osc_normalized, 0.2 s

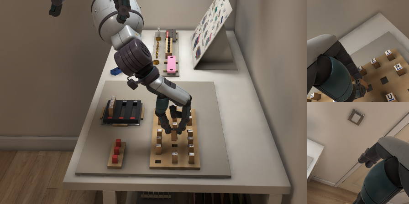R 670 -183 522, 0 0 -100, 100 0 0, 119, tips 21 -14 152, 30 130 154, 6 130 155. L 797 134 81, 1 1 -100, -98 -20 -1, 1, tips 21 -42 153, 24 -72 155, 9 -55 84. Camera 984 -1036 768, -19 87 -45, 98 21 -1

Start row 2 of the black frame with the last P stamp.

[0.000, 0.000, 0.000, 0.000, 0.000, 0.000, -1.00, 0.000, 0.000, 0.000, 0.000, 0.000, 0.000, 0.000, 0.000, 0.000, -0.118, 0.124, 0.093, 0.000, 0.000, 0.000, 1.00, 0.000, 0.000, 0.000, 0.000, 0.000, 0.000, 0.000, -0.001, -0.020]
